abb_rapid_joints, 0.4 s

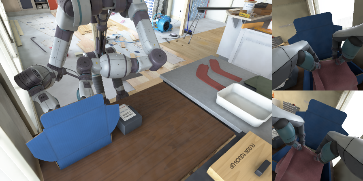R joints 4 20 38 124 56 -73 -13, 500 -482 135, 28 22 -94, 96 -1 28, 0, tips 22 44 154, 25 64 155, 9 55 84. L joints 71 -4 -92 103 -3 -90 105, 504 -393 137, 26 -37 -89, -96 0 -28, 0, tips 22 -49 154, 25 -69 156, 9 -56 80. Torso joints 509. Base. Camera 1116 -518 736, -63 47 -61, 58 82 3
T_ROB_R: MoveAbsJ [4.4,20.3,38.5,123.8,56.0,-72.8,-13.3], vmax, fine, tool0;
T_ROB_R: g_MoveTo 0.0;
T_ROB_R: Set_thumb [21.9,44.0,154.5];
T_ROB_R: Set_index [25.2,63.9,154.9];
T_ROB_R: Set_middle [8.8,55.1,83.7];
T_ROB_L: MoveAbsJ [71.3,-4.0,-92.0,103.1,-3.4,-89.9,104.7], vmax, fine, tool0;
T_ROB_L: g_MoveTo 0.0;
T_ROB_L: Set_thumb [21.5,-49.0,154.2];
T_ROB_L: Set_index [24.6,-68.7,156.1];
T_ROB_L: Set_middle [9.0,-55.5,80.3];
Set_torso [509.3];
Set_base [0.0,0.0,0.0];

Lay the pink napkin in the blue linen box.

T_ROB_R: MoveAbsJ [5.3,18.7,37.2,121.1,56.0,-68.5,-17.1], vmax, fine, tool0;
T_ROB_R: Set_thumb [22.2,54.2,151.7];
T_ROB_R: Set_index [26.6,56.4,152.3];
T_ROB_R: Set_middle [8.8,55.0,83.0];
T_ROB_L: MoveAbsJ [69.8,-3.3,-92.4,100.5,-8.3,-86.5,104.3], vmax, fine, tool0;
T_ROB_L: Set_thumb [22.1,-58.9,151.7];
T_ROB_L: Set_index [25.6,-59.8,154.1];
T_ROB_L: Set_middle [9.0,-54.5,82.3];
Set_base [0.2,0.0,0.0];
